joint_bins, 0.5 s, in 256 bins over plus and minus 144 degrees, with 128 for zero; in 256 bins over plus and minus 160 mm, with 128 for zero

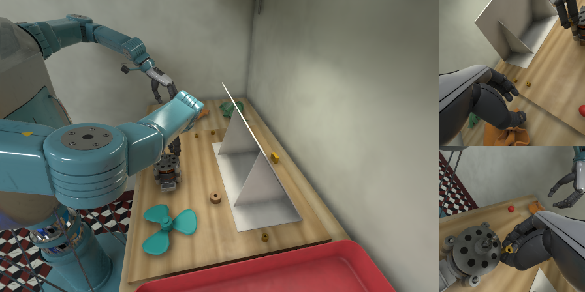R joints 85 15 -93 79 109 -58 -55, 452 34 112, 1 -1 -100, -32 95 -1, 8, tips 14 33 124, 24 56 126, 6 57 125. L joints 103 84 -109 128 65 -46 30, 427 312 167, 0 0 -100, -92 39 0, 32, tips 15 -23 124, 24 -71 125, 6 -70 125. Torso joints 317. Base. Camera 482 -544 547, 16 79 -60, 98 -20 1

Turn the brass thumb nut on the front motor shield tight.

134 133 119 146 92 140 194 0 128 129 128 128 127 128 128 127 127 128 128 128 128 128 128 128 86 128 128 128 128 128 128 128 128 128 127 128 128 128
